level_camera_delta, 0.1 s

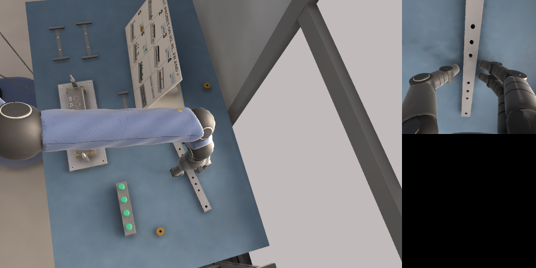R 135 1129 285, 0 100 0, 90 0 44, 43, tips 0 -34 177, 15 32 178, -15 32 178. Base. Camera 2002, 15 93 35, 99 -16 0

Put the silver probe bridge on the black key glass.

R501501500500500500498t500502500i500498500m500497500 B500500500
